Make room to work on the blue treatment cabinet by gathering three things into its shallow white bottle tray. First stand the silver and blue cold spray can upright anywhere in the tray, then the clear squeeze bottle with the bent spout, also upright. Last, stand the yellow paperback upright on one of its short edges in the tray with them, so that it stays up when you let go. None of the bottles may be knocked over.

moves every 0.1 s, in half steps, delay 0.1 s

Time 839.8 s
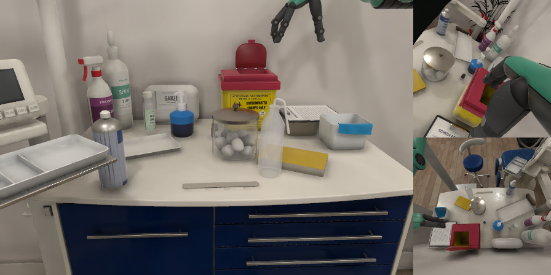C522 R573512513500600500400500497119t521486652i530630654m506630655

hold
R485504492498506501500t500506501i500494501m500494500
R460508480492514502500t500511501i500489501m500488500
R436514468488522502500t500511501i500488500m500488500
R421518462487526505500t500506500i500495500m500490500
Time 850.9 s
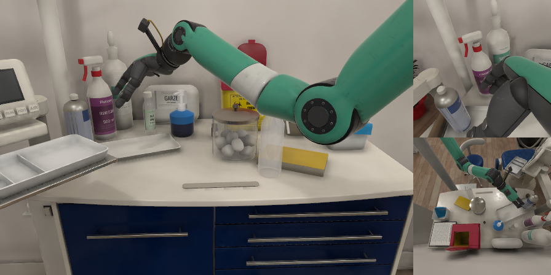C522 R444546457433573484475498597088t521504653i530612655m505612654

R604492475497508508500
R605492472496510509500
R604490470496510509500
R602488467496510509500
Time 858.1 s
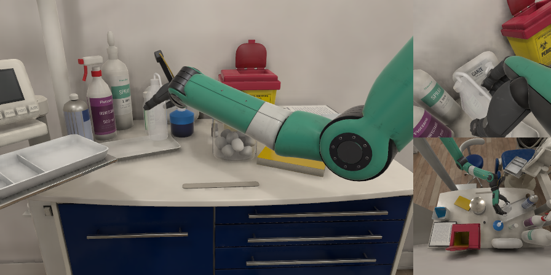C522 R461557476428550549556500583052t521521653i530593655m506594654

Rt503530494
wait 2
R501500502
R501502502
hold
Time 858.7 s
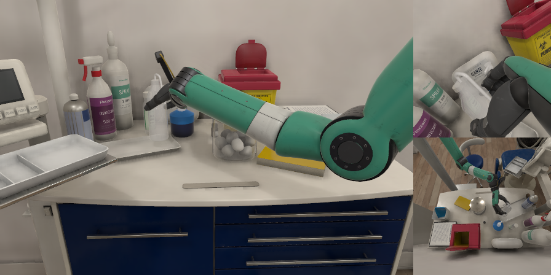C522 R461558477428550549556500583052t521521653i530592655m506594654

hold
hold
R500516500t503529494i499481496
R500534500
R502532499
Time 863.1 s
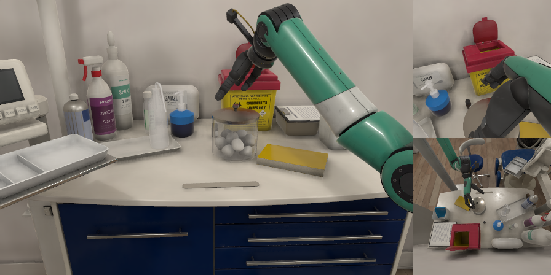C522 R521544461452583529547496588119t521486652i530628654m505631655

R591530475485498476500
R587538472484498479500
R583542470485498481500
R583548470489498483500
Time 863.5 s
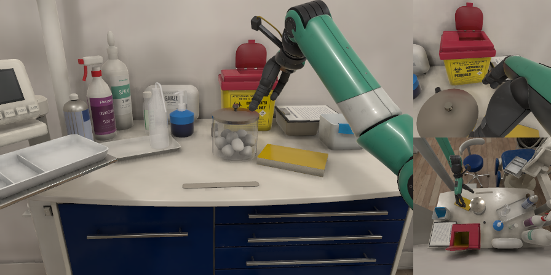C522 R541551454466592519545498589119t521486652i530628654m505631655

R582552471490498485500
R575552474491498487500
R567552476494498489500
R552550482495498491500
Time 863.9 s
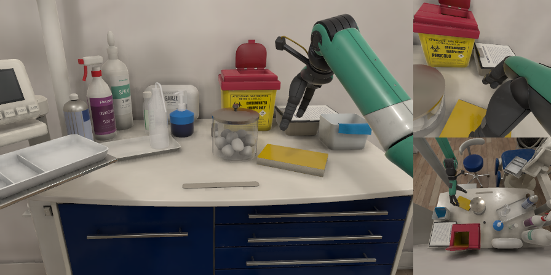C522 R559562448475596512543500590119t521486652i530628654m505631655

R535544489
R518526495498500496500
hold
hold
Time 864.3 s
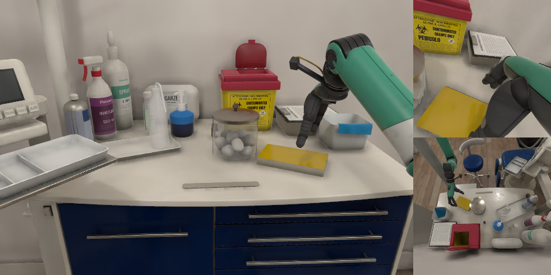C522 R565570446478597510542501591119t521486652i530628654m505631655

hold
hold
hold
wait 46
R496526497
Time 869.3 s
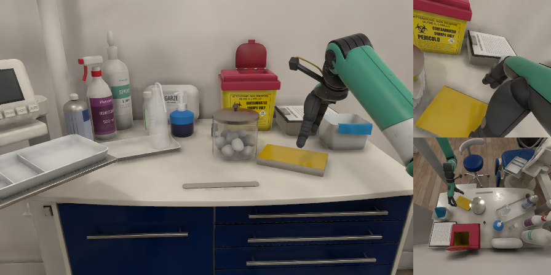C522 R565570446478597510543500591119t521486652i530628654m505631655

R492550497500502500500
R490560498
R493558499
R496548500
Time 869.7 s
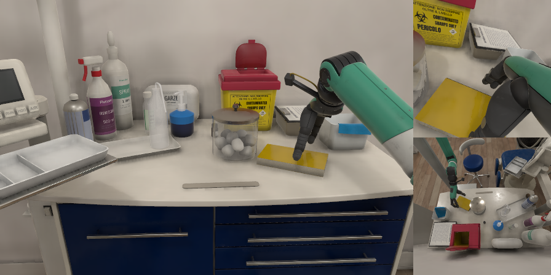C522 R564582445478597510543501590119t521486652i530628654m505631655

R496536502
R498520501
hold
hold
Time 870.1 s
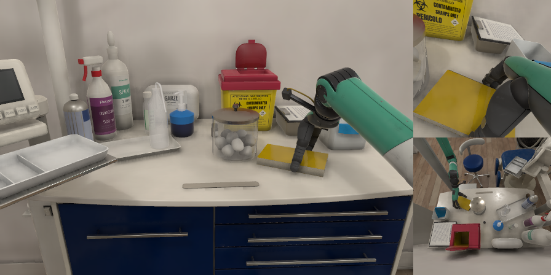C522 R563587446478597510543500590119t521486652i530628654m505631655

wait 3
Rt500510502i500495501m500494500
Ri500489501m500488500
Rt500509501i500491500
Rt500508502i500501500m500501500
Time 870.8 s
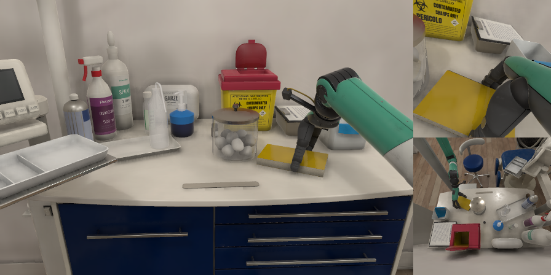C522 R563587446478597510543500590109t521492653i530621655m505621655

Rt500524503i499493502m500499500
Rt501539503i499481504m501493501
Rt502540501i499473504m501487501
Rt502540500i499473504m500487500
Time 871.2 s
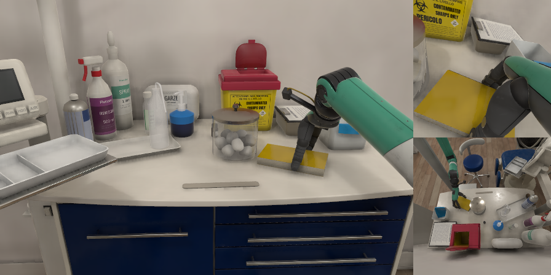C522 R563587446478597511543500590107t521495654i530622656m506622655

Rt502541500
Ri499475503m500489500
hold
R498488496497498499500
R498464492495494496500
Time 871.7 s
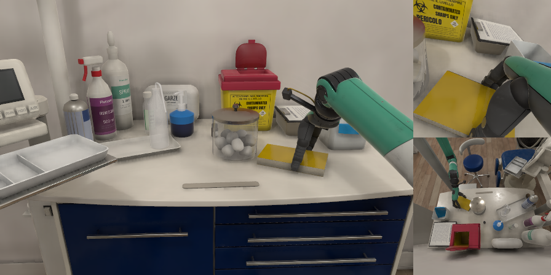C522 R563586445479597511543500590107t521495654i530622656m506622655

R496448484495488491500
R497450472494480485500
R497458463492472480500
R493464461492470477500
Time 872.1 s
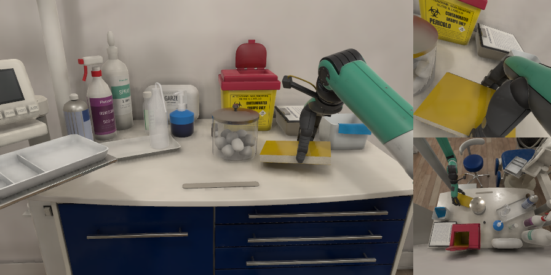C522 R563575438491600503527499596107t520495653i530621656m506621655

R491470462494470476500t504543500i499477503
R489472463494470476500
R486474465494470476500
R481474465497470477500
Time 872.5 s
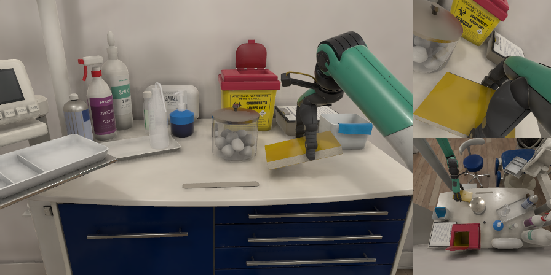C522 R561570431507600500507499600107t521495653i530621656m506621655

R479474468500470478500
R474474473500470478500
R467474477501470477500
R462472479504470478500
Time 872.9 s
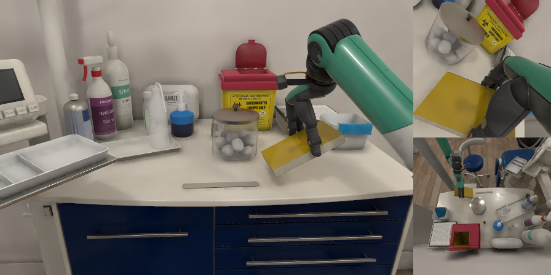C522 R556565424524597505484499599107t521495653i530621656m506621655

R456472485505470479500
R450472490505470479500
R443470494507470478500
R436470500508470480500
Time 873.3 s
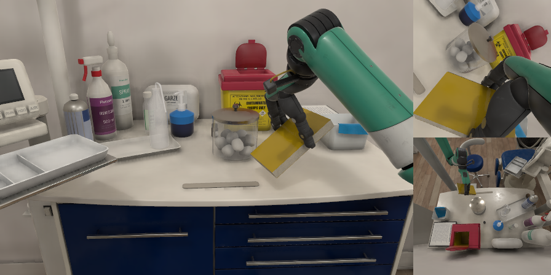C522 R546558422538591517461499592107t522495653i530621656m506621655

R429470506509470482500
R423470509510468484500
R419470513512468485500
R416472517512468485500
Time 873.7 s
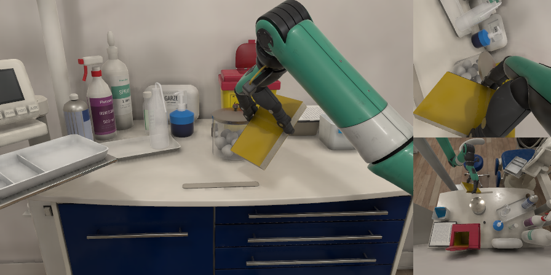C522 R530552425545583534441499580107t522495653i530621656m506621655

R414472521512468485500
R410474522515468485500
R409476525516468487500
R410476527517468489500
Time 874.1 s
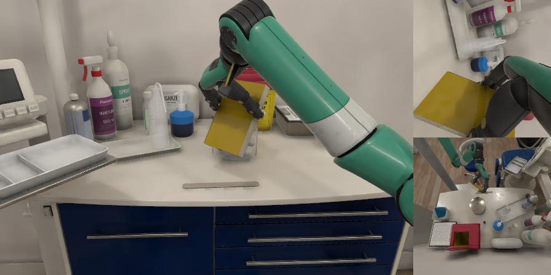C522 R510546431544572553423500564107t522495653i530621656m506621655

R411480529517468489500
R409484530517468489500
R409488530518468491500
R410490531519466492500
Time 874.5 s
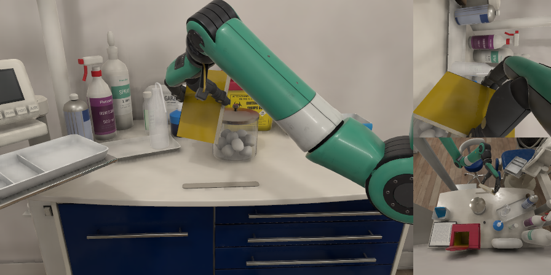C522 R487541439534559573409501542107t522495653i530621656m506621655

R413496532520466494500
R414504534520466494500
R416512533520466496500
R417520535521464498500
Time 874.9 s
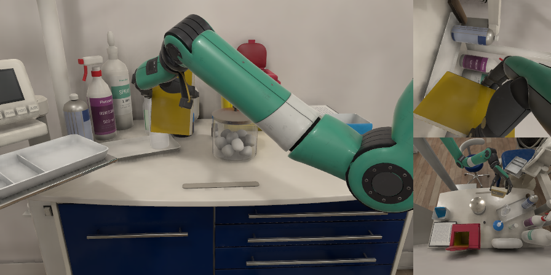C522 R469542446519547586402501521107t522495653i530621656m506621655

R418530534520464499500
R421540535519466501500
R426544535520466503500
R432550534518466504500
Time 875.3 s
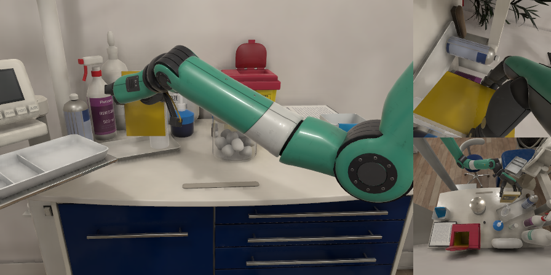C522 R448550454494531595400501494107t523495653i530621656m506621655

R443552530515472503500
R458548522511478503500
R476534515506486503500
R490514507
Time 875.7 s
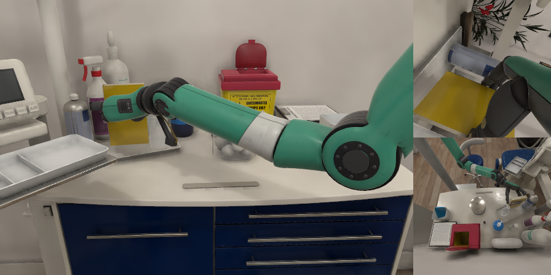C522 R440558459482524595402501481107t523495653i530621656m506621655

hold
hold
R503500501500498500500t500543500m500491500
hold
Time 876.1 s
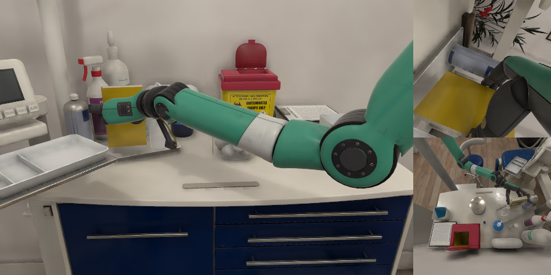C522 R439559459480524595402500480107t523495653i530621656m506621655

hold
hold
R499516498497500499500
R501530497
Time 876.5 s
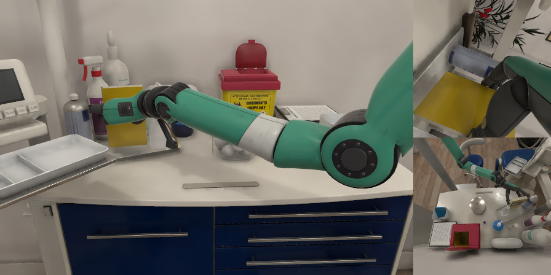C522 R439560459480525595402500479107t522495653i530621656m506621655

R501528497497500499500
R502518499
R500510500
R500508500
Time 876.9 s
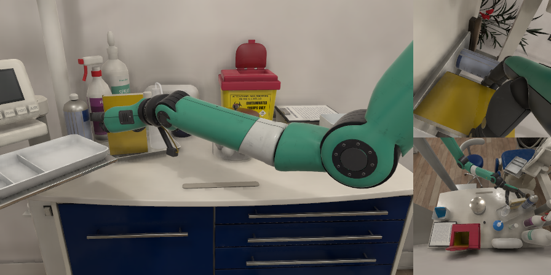C522 R439565458480526594402500480107t522495653i530621656m506621655

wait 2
Rt500523502i499485503m500493500
Rt500511501i500495501m500498500
Rt500499500i500501500m500501500
Ri500502499m500502500
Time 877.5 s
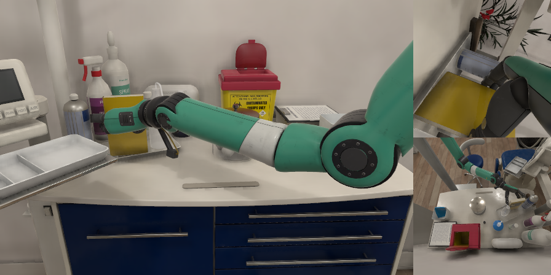C522 R439565458480526594402500479108t522493653i530621656m505621655

Rm500503500
Rt500500501m500503500
Rt500497500i500503499m500506500
Rt500496499i500507498
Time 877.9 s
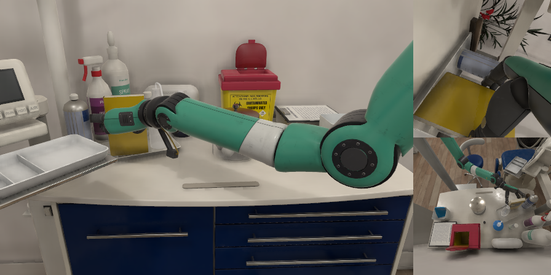C522 R439565458480526594402500479116t521488652i530621656m505627655

Rt500497499i500510497m500504499
Ri500511496
Ri500505499
Rm501501500
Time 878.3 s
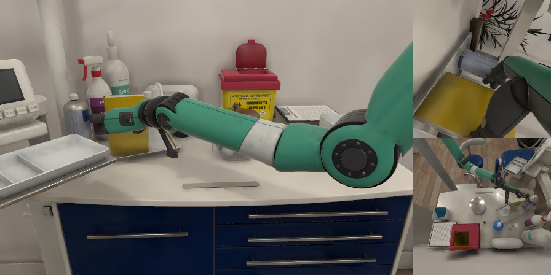C522 R439566458480526594402500479119t521486652i530629654m505629655

Ri500501500
hold
hold
hold
R504494482
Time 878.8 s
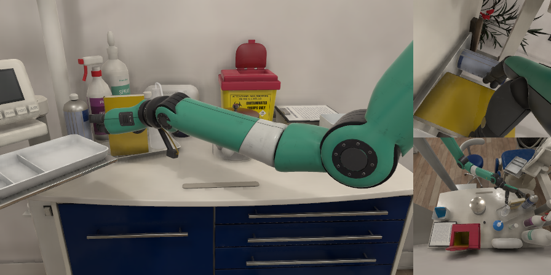C522 R440565458480526594402500480119t521486652i530630653m506630655

R508486464
R514474450
R519462445
R525448444
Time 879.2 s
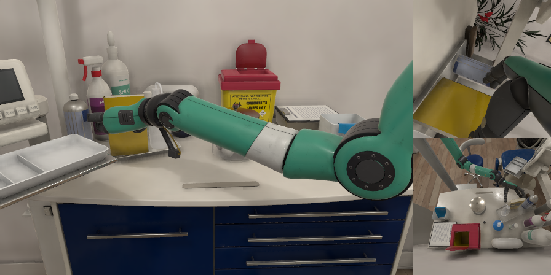C522 R442560448480526594402500479119t521486652i530630653m506630655

R526440446
R527438452
R528440458
R523446466
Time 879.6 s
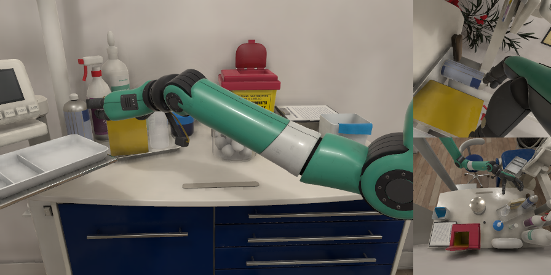C522 R449546436480526594402500479119t521486652i530630653m506630655

R517456473
R510474485
hold
hold
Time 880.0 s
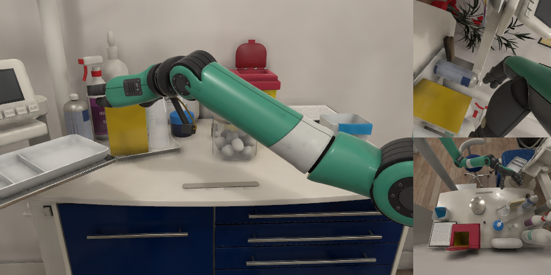C522 R451541434480526594402500479119t521486652i530630653m506630655

hold
hold
hold
hold
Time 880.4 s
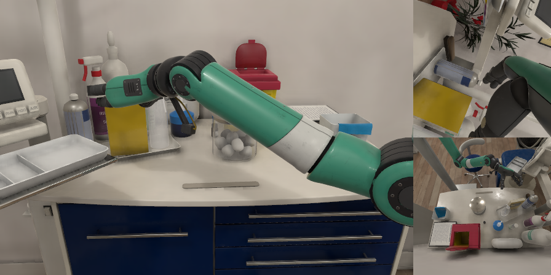C522 R451541434480526594402500479119t521486652i530630653m506630655

hold
hold
hold
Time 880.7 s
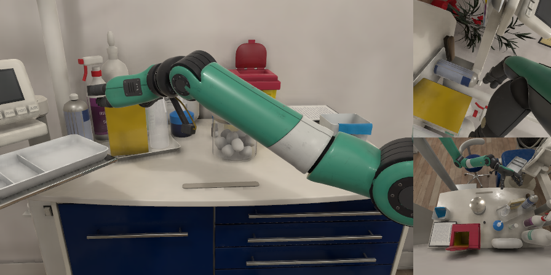C522 R451541434480526594402500479119t521486652i530630653m506630655

hold
hold
hold
hold
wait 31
done
